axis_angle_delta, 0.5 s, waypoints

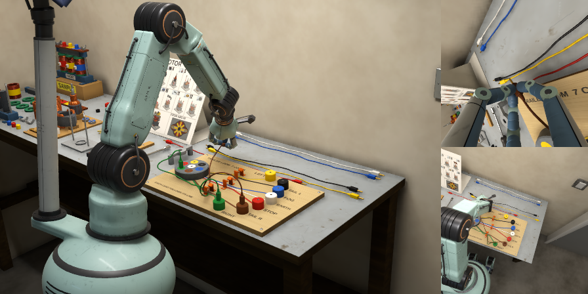R 500 50 70, 50 38 -78, -79 -15 -59, 5, tips 0 -6 144, 12 6 145, -11 3 145. Base. Camera -943 -977 782, 75 54 -38, 57 -82 -5

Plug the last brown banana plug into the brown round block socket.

position: -8.6 -0.9 4.4; rotation: -0.49 0.75 0.46 29.9; gripper: 0.0; thumb: 0.0 0.3 -0.1; index: -1.5 -0.5 -0.8; middle: 1.3 0.0 -0.6
base: 0.0 0.0 0.0
